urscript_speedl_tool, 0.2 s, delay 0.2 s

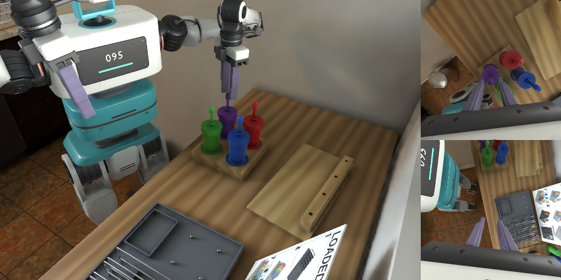R -257 350 553, 15 98 10, 59 0 -81, 36. L 64 523 919, 0 100 0, 47 0 -88, 40. Base. Camera 1578, 0 62 79, 100 -1 0

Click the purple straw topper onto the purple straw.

speedl(in_tool([0.000, 0.000, 0.000, 0.00, 0.00, 0.00]), a=5) # right
rq_move(183) # right
speedl(in_tool([0.193, -0.029, -0.114, 0.00, 0.00, 0.00]), a=5) # left
rq_move(176) # left
set_base([0.000, 0.000, 0.00])
